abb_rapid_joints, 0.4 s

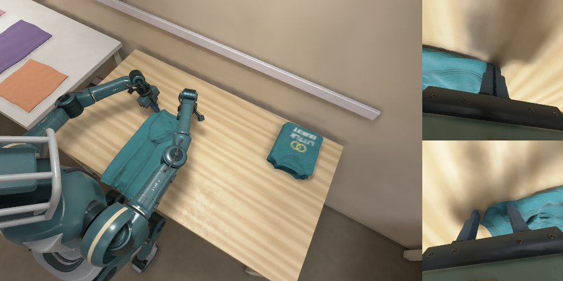R joints 81 2 -73 27 -101 92 114, 619 -94 816, -9 10 -99, -100 -1 9, 52. L joints 77 15 -74 50 -92 81 123, 610 77 818, 0 -32 -95, 100 1 0, 3. Torso joints 298. Base. Camera 111 -487 1844, 42 20 -89, 49 -87 3
T_ROB_R: MoveAbsJ [81.2,1.9,-73.5,27.3,-100.9,92.1,114.1], vmax, fine, tool0;
T_ROB_R: g_MoveTo 52.0;
T_ROB_L: MoveAbsJ [77.4,15.1,-74.0,50.3,-91.9,81.5,122.7], vmax, fine, tool0;
T_ROB_L: g_MoveTo 3.2;
Set_torso [297.5];
Set_base [0.0,0.0,0.0];

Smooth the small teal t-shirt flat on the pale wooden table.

T_ROB_R: MoveAbsJ [80.4,3.6,-73.5,30.9,-101.0,92.0,115.9], vmax, fine, tool0;
T_ROB_R: g_MoveTo 38.6;
T_ROB_L: MoveAbsJ [77.3,15.0,-74.1,49.9,-92.0,81.5,122.5], vmax, fine, tool0;
T_ROB_L: g_MoveTo 0.3;
